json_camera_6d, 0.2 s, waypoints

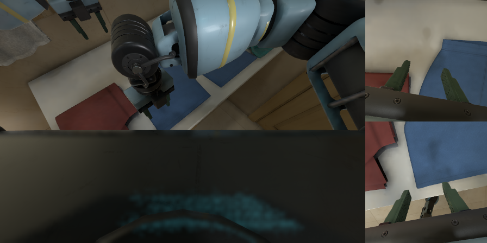R -79 -42 394, -1 37 93, 76 -60 24, 61. L -308 -317 426, -15 14 98, 85 -49 20, 60. Base. Head 0 69. Camera 1256, 0 -36 -93
{"right": {"position": [-0.079, -0.042, 0.394], "rotation": [-0.652, -0.706, 0.277, 0.758, -0.605, 0.244], "gripper": 0.061}, "left": {"position": [-0.308, -0.317, 0.426], "rotation": [-0.506, -0.861, 0.050, 0.850, -0.488, 0.197], "gripper": 0.060}, "base": [0.000, 0.000, 0.000], "head": [-0.001, 1.198]}

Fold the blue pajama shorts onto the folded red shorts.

{"right": {"position": [-0.079, -0.038, 0.403], "rotation": [-0.645, -0.714, 0.271, 0.764, -0.600, 0.238], "gripper": 0.061}, "left": {"position": [-0.288, -0.333, 0.458], "rotation": [-0.539, -0.842, 0.015, 0.826, -0.525, 0.204], "gripper": 0.060}, "base": [0.000, 0.000, 0.000], "head": [-0.007, 1.183]}
